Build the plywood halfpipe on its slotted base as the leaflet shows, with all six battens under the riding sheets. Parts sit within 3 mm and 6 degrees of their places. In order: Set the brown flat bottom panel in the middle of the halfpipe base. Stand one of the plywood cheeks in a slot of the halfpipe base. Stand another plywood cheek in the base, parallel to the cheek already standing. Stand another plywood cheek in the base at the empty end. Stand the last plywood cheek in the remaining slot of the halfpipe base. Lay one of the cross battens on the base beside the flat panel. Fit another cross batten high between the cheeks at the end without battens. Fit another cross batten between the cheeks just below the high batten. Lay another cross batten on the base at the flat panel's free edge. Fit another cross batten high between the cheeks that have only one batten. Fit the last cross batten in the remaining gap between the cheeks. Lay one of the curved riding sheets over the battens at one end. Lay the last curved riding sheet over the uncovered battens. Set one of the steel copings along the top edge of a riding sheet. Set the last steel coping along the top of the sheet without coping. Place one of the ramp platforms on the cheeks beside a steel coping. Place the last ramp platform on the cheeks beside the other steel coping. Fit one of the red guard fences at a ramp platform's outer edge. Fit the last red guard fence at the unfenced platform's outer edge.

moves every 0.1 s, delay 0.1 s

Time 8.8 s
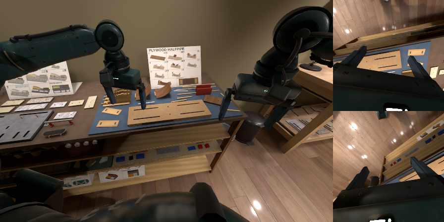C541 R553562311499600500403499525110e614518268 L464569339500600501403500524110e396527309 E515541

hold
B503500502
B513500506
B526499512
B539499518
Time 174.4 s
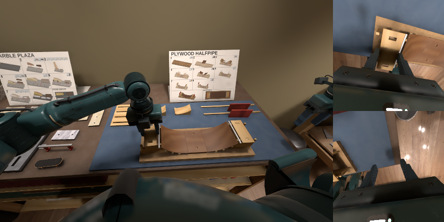C545 R635593329500600500600500506060e630549255 L483602322507600500600493506047e412557290 E485545

hold
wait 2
L499501500
L499503500
hold
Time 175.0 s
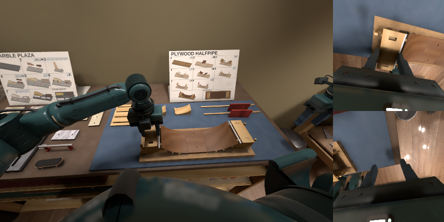C545 R635593329500600500600500506060e630549255 L483602322507600500600493506047e412558290 E485545

L500502500
hold
L500502500
hold
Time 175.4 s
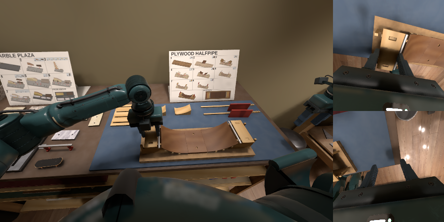C545 R635593329500600500600500506060e630549255 L483603322507600500600493506047e412558289 E485545

hold
L500501500
hold
L500502500
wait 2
L500500500
L500498500
L500497501501499500500
L500496501
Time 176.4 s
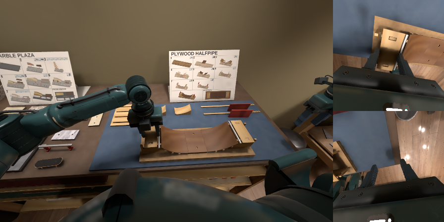C545 R635593329500600500600500506060e630549255 L483603322507600500600493506047e412558289 E485545

hold
L500499500
hold
hold
L501500499498501501500
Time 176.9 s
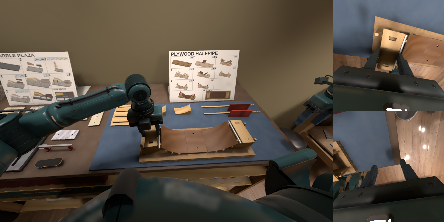C545 R635593329500600500600500506060e630549255 L483602322507600501600493507047e412558289 E485545

L501501499497501501500
hold
L500502500
hold
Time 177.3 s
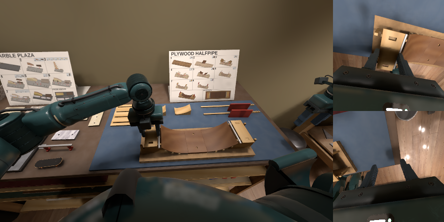C545 R635593329500600500600500506060e630549255 L483603322506600498600494506047e413558290 E485545

L500502500
hold
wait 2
L500501500
hold
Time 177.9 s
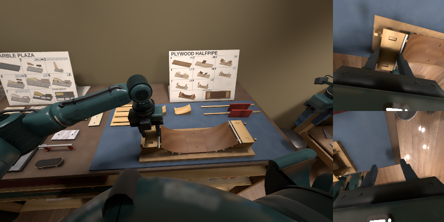C545 R635593329500600500600500506060e630549255 L483603322506600498600494506047e413558290 E485545

hold
L500501500501500500500
L500501500502500500500
L500501500
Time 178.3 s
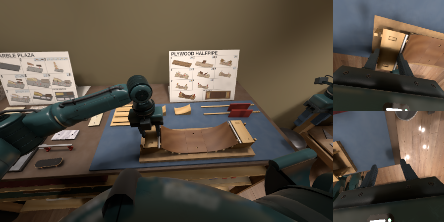C545 R635593329500600500600500506060e630549255 L483604322506600499600494506047e412558290 E485545

hold
hold
L500500500500500500513
hold
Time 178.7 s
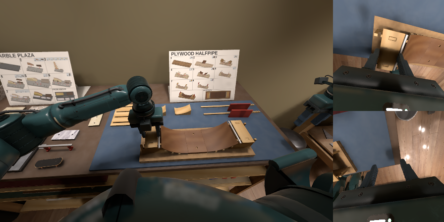C545 R635593329500600500600500506060e630549255 L483604322506600500600494506047e412558290 E485545

hold
hold
hold
hold
R496502505500495500466 L499496500
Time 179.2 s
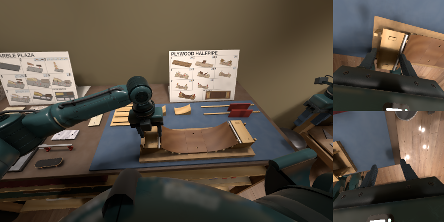C545 R635593329500600500600500506060e630549255 L483604322506600500600494506060e412558290 E485545

R492503512500489500500 L496492500
R486506522500481500500 L487489499
R481508529500475500500 L475488498500500501500
R477509534500470501500 L461489496
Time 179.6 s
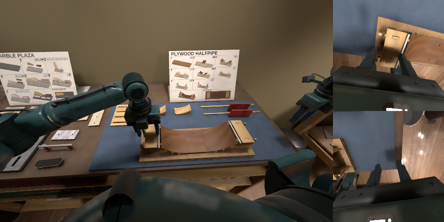C545 R630595335500600500597500526036e630547259 L479600322506600500600494506060e410557289 E485545

R476510536500468501500 L450492495500500501500
R476510537500468500500 L444495495500500501500
R476509537500468500500 L442496495500501502500
R476509537500468500500 L441497495e463491468
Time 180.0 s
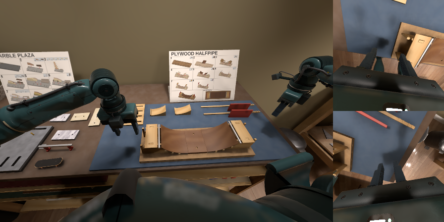C545 R620599350500600500575500566026e627540274 L458597320504600501600496506060e396555281 E485545

R476510537500468501500 L441496495499500502500
R476510537500468501500e478486540 L442496495
R476510537500468500500e476490539 L443496495500500502500
R477508536500469500500e474494536 L445497496
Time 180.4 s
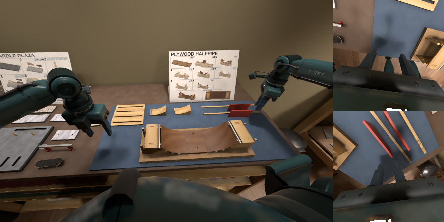C545 R610603366500600500538501593026e620535291 L434596317502600500600498506060e381552266 E485545

R478509532500471500500 L450497497500500502500
R483506526500477500500 L462498498
R489504517500485500500 L476499498
R495502508500493500500 L489499499
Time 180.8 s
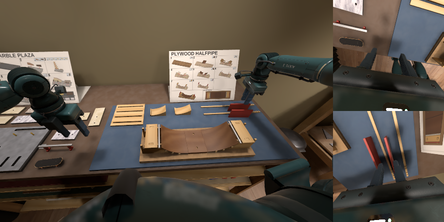C545 R601606379500600499499501600026e608534306 L414594316500600500600500505060e373549253 E485545

hold
L500500500
L500500500
R500501500501500501500
R500505500
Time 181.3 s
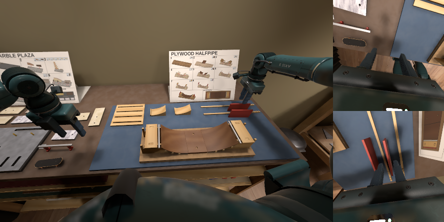C545 R601607379500600500497500600026e607534307 L413594316500600500600500506060e372549253 E485545

R501510500501501502500
R500513501
R500515500
R500516500
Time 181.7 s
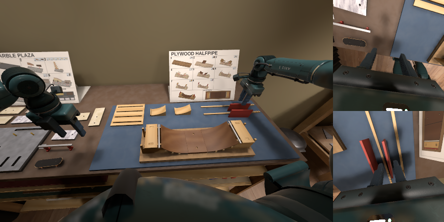C545 R601611380498600501498499600026e607536307 L413594316500600500600500506060e372549253 E485545

R501515500
R500511500
R500507500
hold
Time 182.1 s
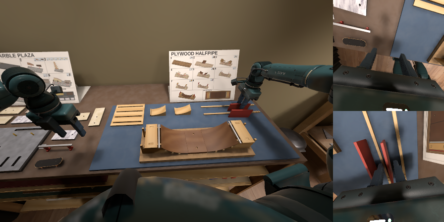C545 R601616380498600501498499600026e606538308 L413594316500600500600500506060e372549253 E485545

hold
R500500499500500500474
hold
R500500500
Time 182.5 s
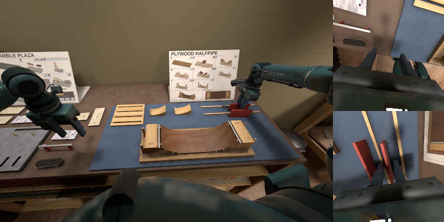C545 R601617380498600501498499600024e606538308 L413594316500600500600500506060e372549253 E485545

hold
hold
hold
hold
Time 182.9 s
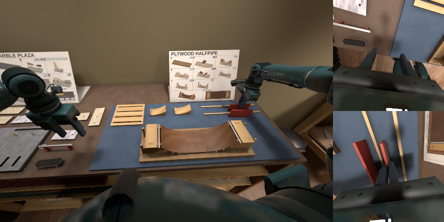C545 R601617380498600501498499600005e606538308 L413594316500600500600500506060e372549253 E485545

hold
R500495500
R498489499500501500500
R491478495500504500500
R482469491499507500500
R470464486498511500500
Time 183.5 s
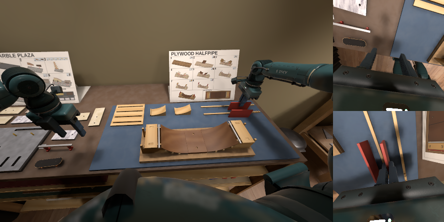C545 R599610378498600501502499600005e609535305 L413594316500600500600500506060e372549253 E485545

R461466482497514500500e505482492
R453474478497517501500
R448482475497518501500
R445490474497520501500
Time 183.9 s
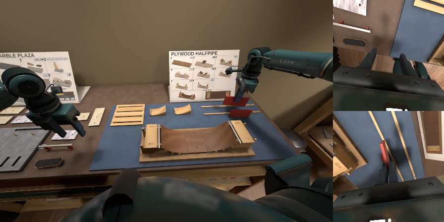C545 R584599371498600498519502598005e610530303 L413594316500600500600500506060e372549253 E485545

R443493474497520502500
R442495473496520502500
R442494473496521502500e488492511
R442495473497521502500e485488512
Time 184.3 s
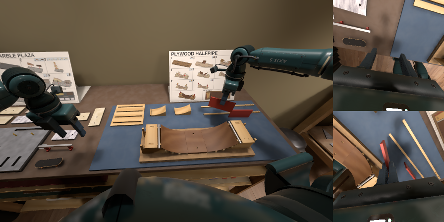C545 R561595360495600494546507589005e609528304 L413594316500600500600500506060e372549253 E485545

R442495473498521502500
R442495473497521503500
R442494474497521503500
R442494474498520503500
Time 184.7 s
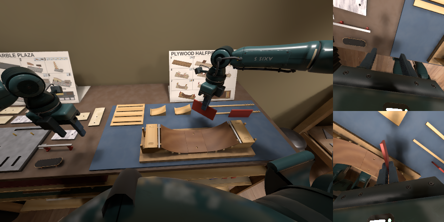C545 R537593348491599492570512571005e602524310 L413594316500600500600500506060e372549253 E485545

R442495474498520503500e471488517
R442495474498521503500e467487517
R442495474498521503500e464487516
R442497474499521504500e460489515
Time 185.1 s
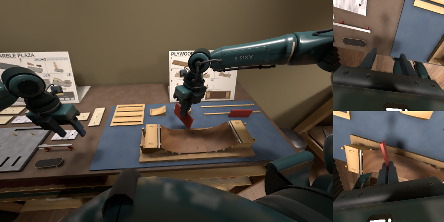C545 R510590336484598493588518544005e586518319 L413594316500600500600500506060e372549253 E485545

R443499475499520504500e458488513
R446503476499519503500
R450507478499518503500
R462508483500514503500
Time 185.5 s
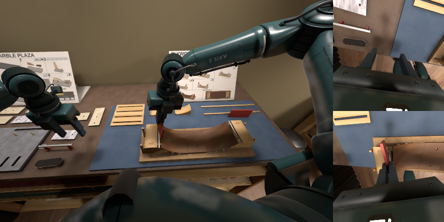C545 R489590326479598496596521521005e572514323 L413594316500600500600500506060e372549253 E485545

R476505489500509502500
R489502495500505501500
hold
hold
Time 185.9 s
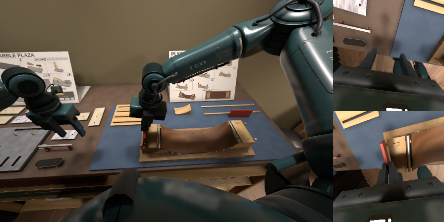C545 R477593321476597499597524506005e560513324 L413594316500600500600500506060e372549253 E485545

hold
R500503499500500501500
R500506498500501501500
R500506499
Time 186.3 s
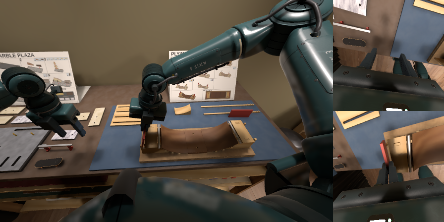C545 R477594321475597499597525505005e561514325 L413594316500600500600500506060e372549253 E485545

R500504500
R500503500
hold
R501501500
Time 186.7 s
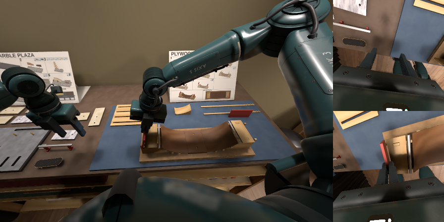C545 R477595321475597499597525505005e560514325 L413594316500600500600500506060e372549253 E485545

R502501500
R501501500500500499500
R500501500500500497500
R497502501500500492500
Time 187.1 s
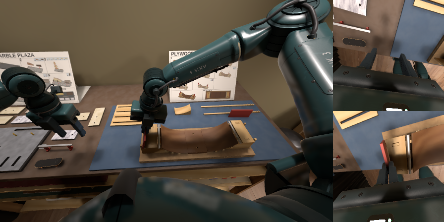C545 R478596321477597499597523505005e560514325 L413594316500600500600500506060e372549253 E485545

R496503500501500486500
R495504500501500484500
R495505500501500486500
R497508500501500492500
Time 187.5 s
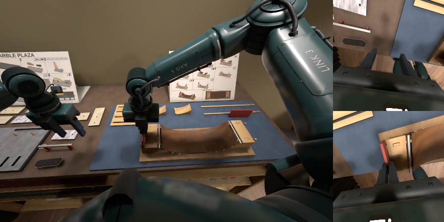C545 R476597321495600500600505505005e550513325 L413594316500600500600500506060e373549253 E485545

R499509500
R500508500
R500506500
hold
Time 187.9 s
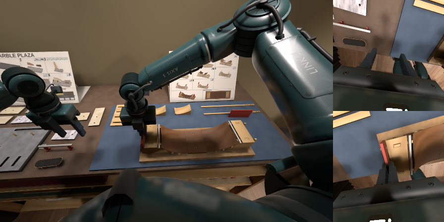C545 R475600321499600501600501505005e544514324 L413594316500600500600500506060e372549253 E485545

R500501500
hold
hold
R500500500500500500513
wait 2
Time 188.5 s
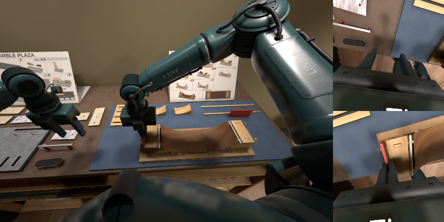C545 R475601321499600501600501505008e544515325 L413594316500600500600500506060e372549253 E485545

hold
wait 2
R500495500
R500489500
R501480501e505487496
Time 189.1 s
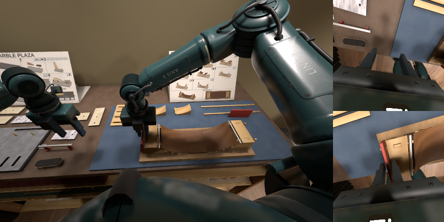C545 R475600321499600501600501505018e544514324 L413594316500600500600500506060e372549253 E485545

R505475502500499500500
R516478506500494500500
R529487510499489500508
R544497517499485500500
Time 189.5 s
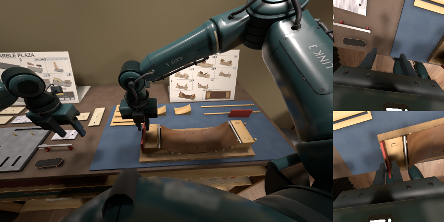C545 R478592322499600501600501509018e549509323 L413594316500600500600500506060e373549253 E485545

R554505520500481499500
R559509521500479499500
R560510522500479499500
R559509522500479500500e553511486
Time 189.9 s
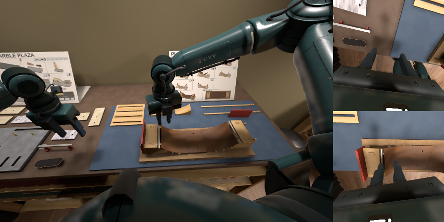C545 R499592329499600500594501534026e570512322 L413594316500600500600500506060e372549253 E485545

R559509522500479500500e550511482
R559508522500478499500e548512479
R560509522500478499500e543517478
R559509522500478499500e543524476
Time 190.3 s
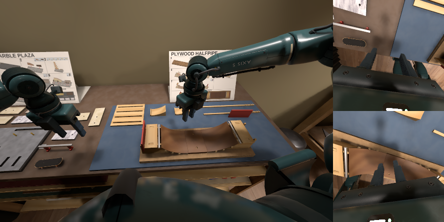C545 R524596339499600500580501560026e592518315 L413594316500600500600500506060e372549253 E485545

R559509522500479499500
R560509522500479499500
R560508522500478499500
R559508522500478499500
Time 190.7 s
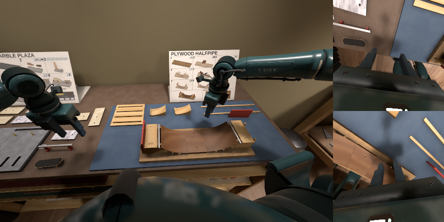C545 R552600349499600500555500584026e610528303 L413594316500600500600500506060e372549253 E485545

R559508523500478499500
R559508523500478500500
R559508522500478500500
R557508521500479499500
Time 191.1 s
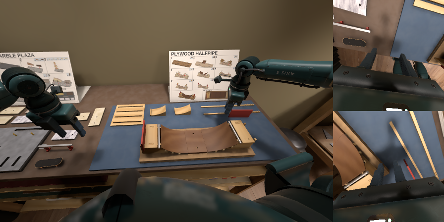C545 R574603358499600500530500595026e615532297 L413594316500600500600500506060e372549253 E485545

R553507519500481499500
R540506515500485499500
R526504510500490500500
R512502505500495500500
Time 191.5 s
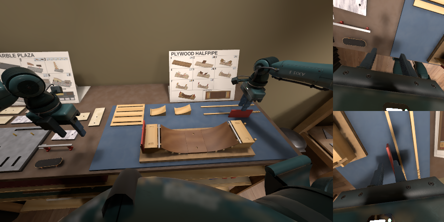C545 R596607366500600500502500600026e616534296 L413594316500600500600500506060e372549253 E485545

hold
hold
hold
hold
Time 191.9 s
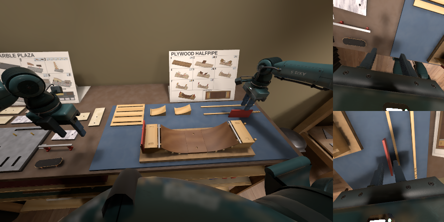C545 R598607367500600500500500600026e616534296 L413594316500600500600500506060e372549253 E485545

hold
R499500500
hold
R499500500
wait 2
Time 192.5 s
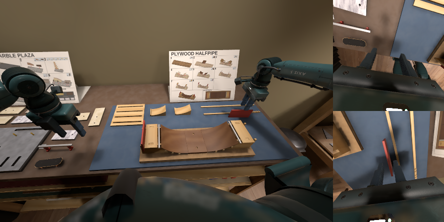C545 R598607367500600500500500600026e616534296 L413594316500600500600500506060e372549253 E485545

R500505500
R500510500500500501500
R500514500
R500514500
R500515500
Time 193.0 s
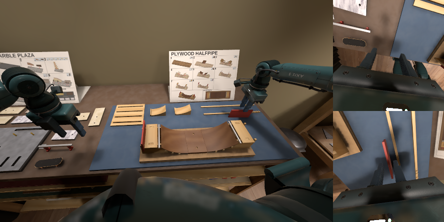C545 R598611367499600500500500600026e615536297 L413594316500600500600500506060e372549253 E485545

R500515500
R500511500
R500507500
hold
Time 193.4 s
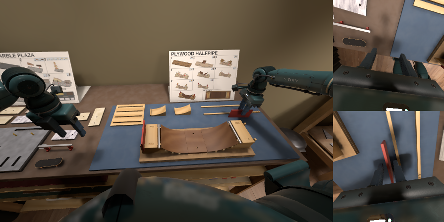C545 R598616367499600500500500600026e615537298 L413594316500600500600500506060e372549253 E485545

hold
hold
R500500500501500500474
hold
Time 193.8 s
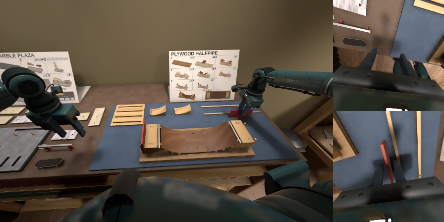C545 R598617367499600500500500600026e615537298 L413594316500600500600500506060e372549253 E485545

hold
hold
hold
hold
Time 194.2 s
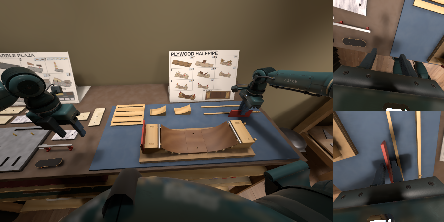C545 R598617367499600501500499600014e615537298 L413594316500600500600500506060e372549253 E485545

hold
hold
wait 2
R500495499
R499490498500502500500
